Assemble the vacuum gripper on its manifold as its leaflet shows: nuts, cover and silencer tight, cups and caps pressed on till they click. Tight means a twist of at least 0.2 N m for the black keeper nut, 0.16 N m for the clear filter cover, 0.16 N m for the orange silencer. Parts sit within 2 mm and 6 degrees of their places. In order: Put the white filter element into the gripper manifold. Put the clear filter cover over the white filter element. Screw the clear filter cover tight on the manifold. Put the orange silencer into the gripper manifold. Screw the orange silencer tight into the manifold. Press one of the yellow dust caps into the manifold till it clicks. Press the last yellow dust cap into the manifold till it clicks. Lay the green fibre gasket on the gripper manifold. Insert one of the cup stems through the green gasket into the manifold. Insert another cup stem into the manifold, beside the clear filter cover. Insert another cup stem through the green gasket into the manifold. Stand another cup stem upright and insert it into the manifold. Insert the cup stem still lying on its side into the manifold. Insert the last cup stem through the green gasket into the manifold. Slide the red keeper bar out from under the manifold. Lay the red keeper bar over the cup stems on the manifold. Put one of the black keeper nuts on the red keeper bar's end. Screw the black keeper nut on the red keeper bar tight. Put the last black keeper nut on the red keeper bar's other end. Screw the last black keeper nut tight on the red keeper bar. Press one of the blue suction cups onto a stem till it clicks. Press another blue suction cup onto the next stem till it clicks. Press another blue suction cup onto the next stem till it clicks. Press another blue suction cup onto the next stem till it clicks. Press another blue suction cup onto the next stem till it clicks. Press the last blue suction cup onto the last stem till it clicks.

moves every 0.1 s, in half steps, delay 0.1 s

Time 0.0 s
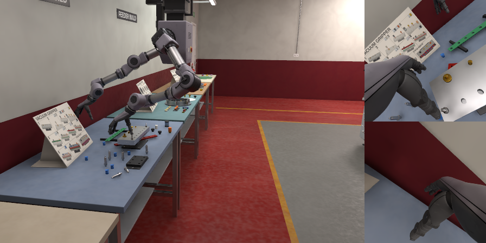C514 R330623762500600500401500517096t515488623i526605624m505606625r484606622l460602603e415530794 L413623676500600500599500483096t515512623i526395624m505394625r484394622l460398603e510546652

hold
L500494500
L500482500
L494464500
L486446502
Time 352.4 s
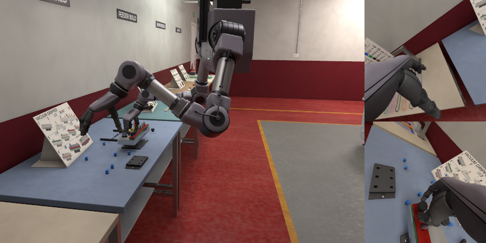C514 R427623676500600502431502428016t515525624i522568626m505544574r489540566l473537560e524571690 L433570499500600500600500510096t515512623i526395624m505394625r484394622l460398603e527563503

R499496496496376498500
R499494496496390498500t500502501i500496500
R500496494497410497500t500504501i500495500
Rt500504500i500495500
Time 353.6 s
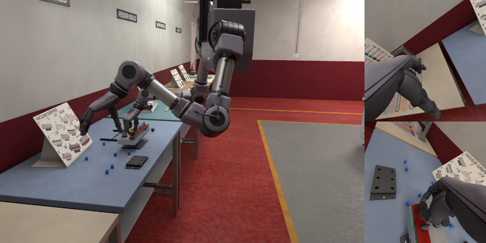C514 R427623676501600500418501442009t513530624i522563625m505544569r489540561l473537555e523571691 L433570498500600500600500510096t515512623i526395624m505394625r484394622l460398603e527563503

R503500503501620501500t505515496i499483494m500500497r500501497l500501498
R504500502503622500500t504514496i499485495m500500497l500501498
R504500502503624500500t504513496m500500497r500501498l500501498
R503500500503624500500t503513496i499485495m500500497r500501498l500501498
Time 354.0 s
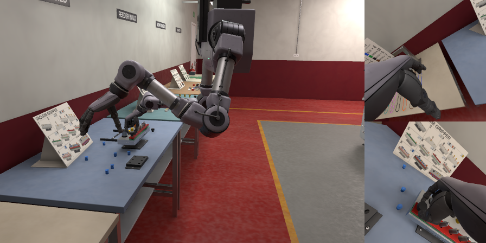C514 R427623676501600499401501512009t515530624i522564626m505544566r488541558l473538553e532577671 L433570498500600500600500510096t515512623i526395624m505394625r484394622l460398603e527563503

R504500499503622500500t503512497i499486495m500501498
R504500499503624500500t502512497r500501499l500501499
R503500497503622500500m500501499r500501499l500501499
R503500497501622499500i499485495
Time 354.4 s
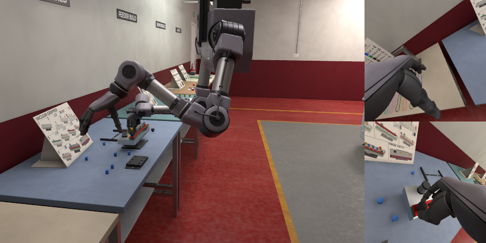C514 R428623676499600499454501589010t515529624i522563625m505545563r488542556l472539551e524577652 L433570498500600500600500510096t515512623i526395624m505394625r484394622l460398603e527563503

R503500497501620499500t502514496
R503500497502608496500t501507498i499492498
R500500497502590496500t501500500i500501500
R501500499501558499500t500499500
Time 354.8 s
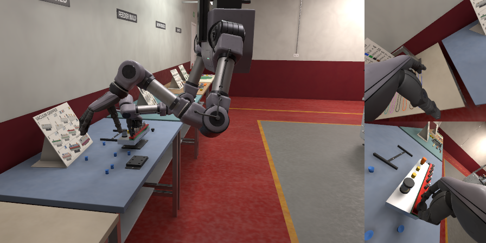C514 R428623676499600500532500595011t515528624i522563626m505545563r488543556l472540551e504572647 L432570499500600500600500510096t515512623i526395624m505394625r484394622l460398603e527564503

R501500499500528500500i500501500
Rt501500500i500501500
Rt500499500i500501500
Rt500497500i500503500
Rt500497500i500502500
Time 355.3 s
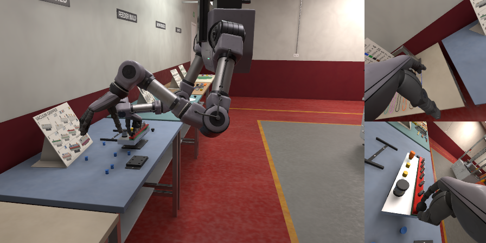C514 R428623675500600500550500587014t515526624i522566626m505545563r488543556l472540551e497569648 L433570499500600500600500510096t515512623i526395624m505394625r484394622l460398603e527563503

R501500501500484500500t500498500m500499502r500499501l500499501
R500500503500458500500t501500500m500499505r500499505l500499504
R501500501500428500500t500501500m500498507r500497506
R500500503500400500500m500499507r500498507l500499505
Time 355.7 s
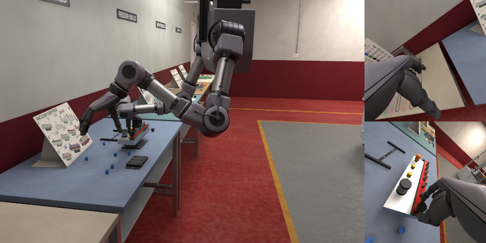C514 R428623676500600500532500595017t515524624i522568626m505544566r488542559l473539553e500570648 L433570499500600500600500510096t515512623i526395624m505394625r484394622l460398603e526563503

R500502503500384500500m500500506r500499505l500499505
R500500503500378500500m500501504r500500504
R499498501501378501500m500501503
R497498503500380503500l500500501
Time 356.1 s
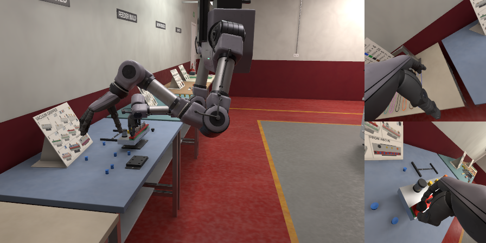C514 R428623676501600500454501589016t515525624i522568626m505544573r489540565l473538558e519576649 L433570499500600500600500510096t515512623i526395624m505394625r484394622l460398603e526563503

R497500503500376503500m500500501
R497498503499380501500
R494498500499380501500
R494498500497378503500
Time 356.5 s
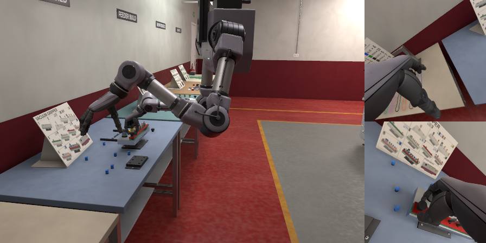C514 R428623677501600501406501534016t515525624i522568626m505544574r489540566l473538559e531577664 L433570499500600500600500510096t515512623i526395624m505394625r484394622l460398603e527563503

R496498498496380501500
R497498497497378500500
R494496497497376500500
R497496497496380498500
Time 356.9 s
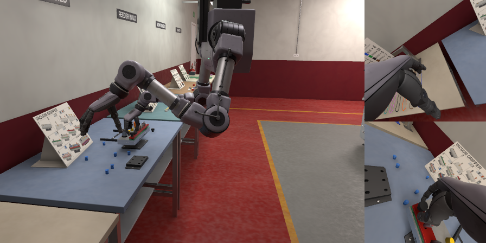C514 R427623676500600502419501441016t515525624i522568626m505544574r489540566l473538559e527573686 L433570499500600500600500510096t515512623i526395624m505394625r484394622l460398603e527563503

R497496497496380498500
R499498496496378498500t500501500i500499500
R499496496497390500500t500504500i500496500
R499496496499412499500t500505500i499495500
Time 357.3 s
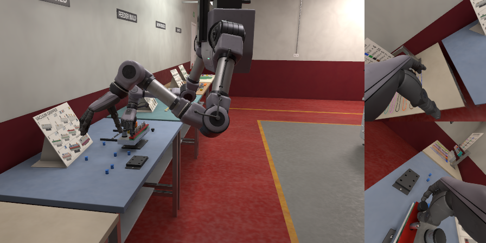C514 R427623676499600501489501401015t515525624i522567626m505544574r489540566l473538559e508567691 L433570499500600500600500510096t515512623i526395624m505394625r484394622l460398603e527564503

R500498497500458497500t500504499i499496499
R500498500500514497500t501511497i499490496m500500498r500500498l500500499
R503500503500566497500t502518494i499483493m500500497r500500497l500500497
R501500504500600500500t502520494i498481493m500500497
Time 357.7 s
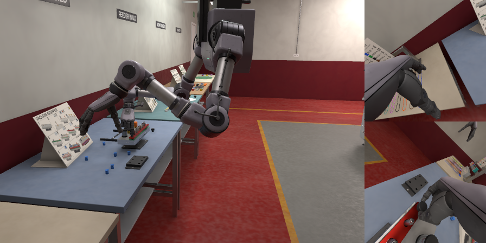C514 R426623675500600501505501400010t514529624i522564625m505544573r489540565l473538559e499565687 L433570498500600500600500510096t515512623i526395624m505394625r484394622l460398603e527563503

R500500503500616500500t504520494m500500497r500500497
R501498504499622501500i498481493m500500497r500500497l500500498
R500498503499622501500m500500497l500500498
R503500503500622503500m500500497r500500497l500500498
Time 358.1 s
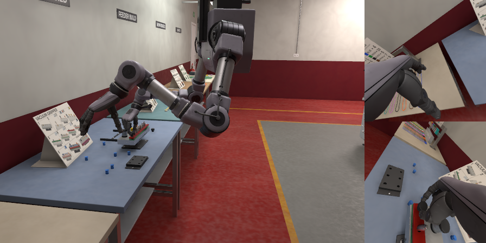C514 R427623676501600500431501428008t513531624i522564625m505544569r489540561l473538555e519569692 L433570498500600500600500510096t515512623i526395624m505394625r484394622l460398603e527563503

R501500501501620504500t505518494i498480492m500500497l500501498
R503500503503620503500
R504500502501622501500m500500497r500501498l500501498
R503500500501622501500
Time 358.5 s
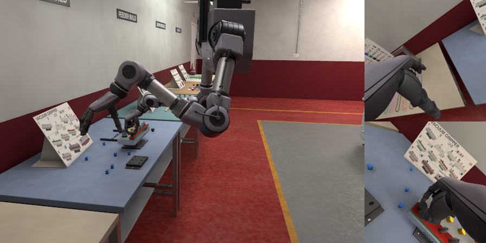C514 R427623676501600499400501494009t514530624i522564625m505544566r489540559l473539553e532576676 L433570498500600500600500510096t515512623i526395624m505394625r484394622l460398603e527563503

R503500500503622500500
R503500500503622500500m500501498r500501499l500501499
R504498499501624499500
R503498497501624499500
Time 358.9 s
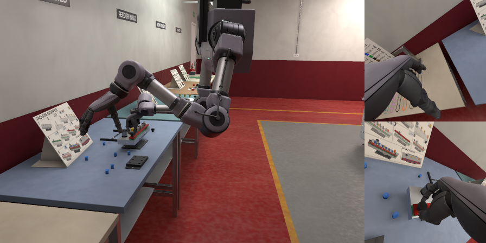C514 R428623676500600499429501571009t514530624i522563625m505544564r488541557l472539552e527577655 L433570498500600500600500510096t515512623i526395624m505394625r484394622l460398603e527563503

R503500497503620497500t504519494r500501499
R503500497503620497500t504518494i498482493
R501498499501608499500t502509498i499491498
R501498499501586499500t499500500i500499500r500499501
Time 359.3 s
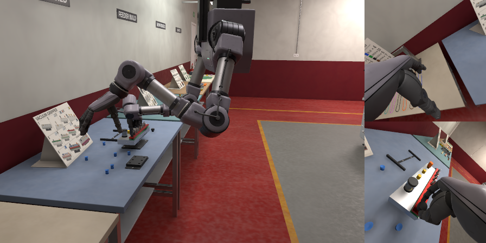C514 R428623676499600500519500598010t514530624i522563625m505545563r488543556l472540551e508573647 L432570498500600500600500510096t515512623i526395624m505394625r484394622l460398603e527563503

R503498500501554499500t500499500i500501500
R503500500499526499500
R500500500t501500500i500501500
R500500500500500500500i500502500
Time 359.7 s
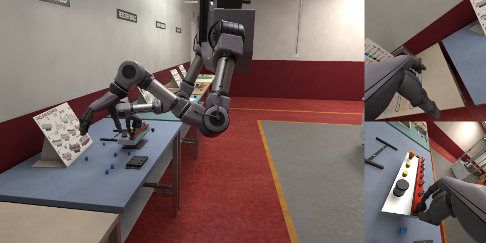C514 R428623675500600500550500587013t514527624i522565625m505545563r488542557l472540551e497569648 L433570499500600500600500510096t515512623i526395624m505394625r484394622l460398603e527563503

Rt500499500i500502500
R500500500
Rt500500499i500499500
Ri500499500
R500500500500494500500
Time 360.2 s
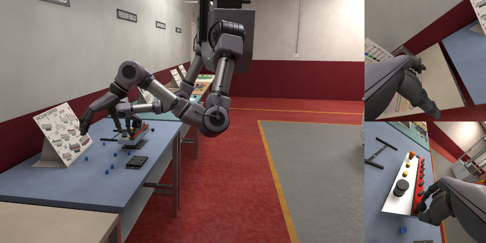C514 R428623675500600500550500587015t514526624i522566625m505545563r488542557l472540551e497569648 L433570499500600500600500510096t515512623i526395624m505394625r484394622l460398603e527563503

R501500501500472500500
R501502501500442500500
R501502501500412500500
R500502503500392500500
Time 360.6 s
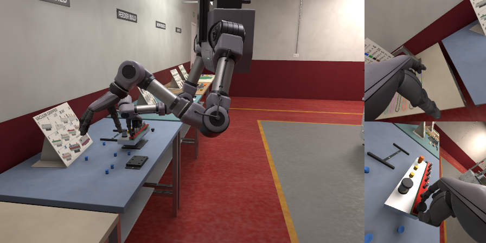C514 R428623676500600500531500595014t514526624i522566625m505545563r488542557l472540551e502571647 L432570499500600500600500510096t515512623i526395624m505394625r484394622l460398603e526563503

R500500503500382500500
R498500504500378500500
R497498503500376503500
R497498503500380503500
